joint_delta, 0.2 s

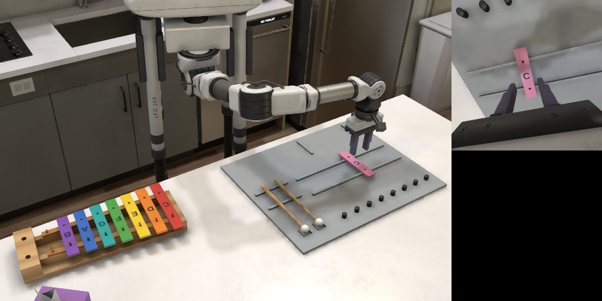R joints -15 105 -94 94 -76 86 85, 490 477 84, 0 0 -100, 39 -92 0, 43. Torso joints 637. Base. Camera 1746 -128 1041, -80 11 -59, 14 99 0

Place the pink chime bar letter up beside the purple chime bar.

R499488486507485483504500 B500500500
